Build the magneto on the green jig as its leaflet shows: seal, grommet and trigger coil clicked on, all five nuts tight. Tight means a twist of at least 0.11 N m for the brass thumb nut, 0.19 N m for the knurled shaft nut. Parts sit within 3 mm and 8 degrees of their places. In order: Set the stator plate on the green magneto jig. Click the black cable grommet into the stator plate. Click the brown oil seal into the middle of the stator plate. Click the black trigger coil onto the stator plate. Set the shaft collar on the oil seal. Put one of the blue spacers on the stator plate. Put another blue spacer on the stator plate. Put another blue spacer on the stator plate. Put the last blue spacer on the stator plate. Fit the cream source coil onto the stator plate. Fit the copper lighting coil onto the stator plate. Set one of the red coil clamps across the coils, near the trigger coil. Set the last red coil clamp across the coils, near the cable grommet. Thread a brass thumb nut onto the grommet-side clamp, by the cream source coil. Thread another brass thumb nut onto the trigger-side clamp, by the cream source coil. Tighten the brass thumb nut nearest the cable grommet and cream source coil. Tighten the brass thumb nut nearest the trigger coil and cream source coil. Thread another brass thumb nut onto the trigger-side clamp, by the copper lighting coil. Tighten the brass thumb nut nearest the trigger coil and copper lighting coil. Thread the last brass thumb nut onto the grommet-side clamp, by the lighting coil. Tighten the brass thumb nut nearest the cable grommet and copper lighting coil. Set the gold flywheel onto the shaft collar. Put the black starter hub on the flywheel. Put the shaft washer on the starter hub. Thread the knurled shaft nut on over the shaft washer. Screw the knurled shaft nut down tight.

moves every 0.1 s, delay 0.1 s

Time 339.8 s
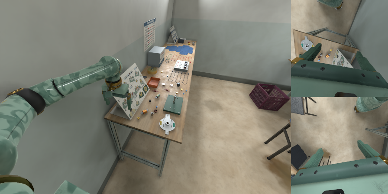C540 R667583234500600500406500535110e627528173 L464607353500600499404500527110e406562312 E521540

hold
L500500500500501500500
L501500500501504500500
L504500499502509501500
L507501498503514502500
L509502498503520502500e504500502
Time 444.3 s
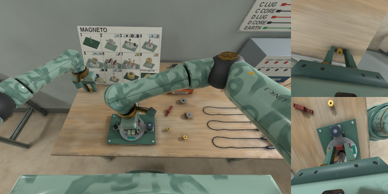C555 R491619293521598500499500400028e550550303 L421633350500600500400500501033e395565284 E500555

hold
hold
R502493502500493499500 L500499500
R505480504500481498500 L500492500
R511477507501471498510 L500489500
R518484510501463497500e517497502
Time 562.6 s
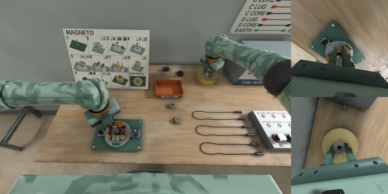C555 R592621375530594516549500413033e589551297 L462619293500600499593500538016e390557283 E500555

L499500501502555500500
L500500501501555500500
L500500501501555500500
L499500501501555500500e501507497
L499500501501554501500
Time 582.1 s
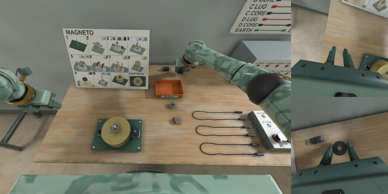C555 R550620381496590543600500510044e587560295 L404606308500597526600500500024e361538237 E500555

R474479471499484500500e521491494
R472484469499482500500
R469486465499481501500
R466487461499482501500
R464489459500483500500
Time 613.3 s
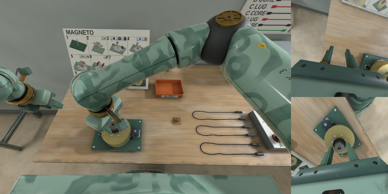C555 R468604286500600500474500403041e537531302 L404606308500597526600500500038e361538237 E500555

R500500499500445500500
R501500500500446500500
R501500499500446500500e504521500
R500500499500446500500
R500500500500445500500
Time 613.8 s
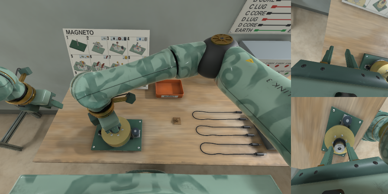C555 R468604286500600500571500430041e539541302 L404606308500597526600500500038e361538237 E500555

R500500500500445500500
R500500500500446501500
R501500499500446501500e502520497
R501500499501445500500
R500500499501445500500
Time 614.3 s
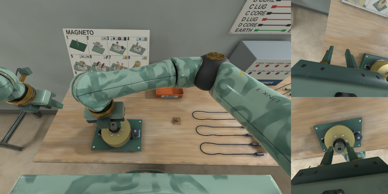C555 R468604286500600500596500529041e540551300 L404606308500597526600500500038e361538237 E500555

R500500499500446500500
R500500499500446500500e500519494
R500500500500445500500
R500500500500445500500
R500500499500445500500
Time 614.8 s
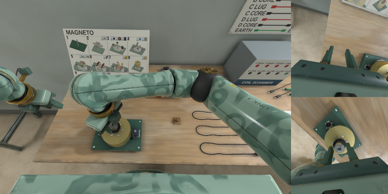C555 R468604286500600500523500597041e539560298 L404606308500597526600500500038e361538237 E500555

R501501499500445500500e498519492
R501501500500449500460
R500500500500470500500
R500500499500490500500
hold
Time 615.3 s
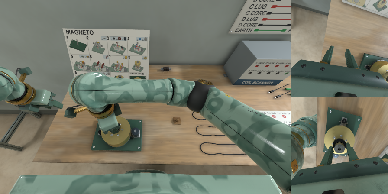C555 R468604286500600500454500589039e539567295 L404606308500597526600500500038e361538237 E500555

hold
hold
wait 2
R500500499500523500500
R500500499500546500500e502488506
R500500499500553500500
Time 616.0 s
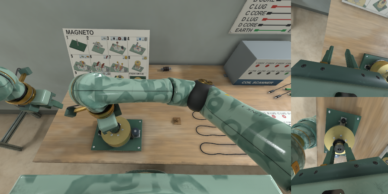C555 R468605286500600501477499597030e539564296 L404606308500597526600500500038e361538237 E500555

R500499499500554500500
R500499499500554500500e502485506
R500499499500554500500
R500499499500553500500
R500499499500553500500
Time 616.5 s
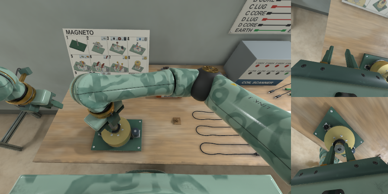C555 R468605286500600500572500569030e540555299 L404606308500597526600500500038e361538237 E500555

R500499499500554500500
R500499499500553500500e499485503
R500499499500553500500
R500499499500554500500
R499499499500554500500
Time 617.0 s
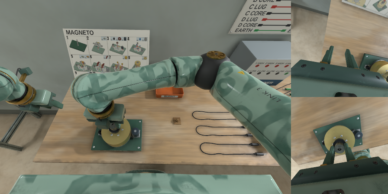C555 R468605286500600500596500473030e539545302 L404606308500597526600500500038e361538237 E500555

R499499499500553500500e498484502
R499498499500553500500
R499498499500554500500
R499498500500553500500
R500498500500553500500
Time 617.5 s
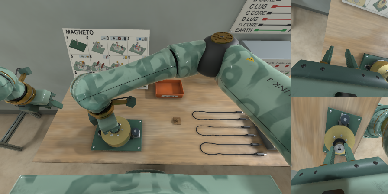C555 R468605286500600500526500403029e538535302 L404606308500597526600500500038e361538237 E500555

R500498500500553500500e497485499
R500498500500553500500
R500498499500554500500
R500498499500553500500
R499498499500554500500
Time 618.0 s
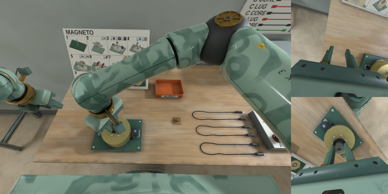C555 R468605286500600500430500428029e535525301 L404606308500597526600500500038e361538237 E500555

R499498499500553500500
R499498499500553501500
R499498499500550501512
R498498499500530500500
R500498500500510500500
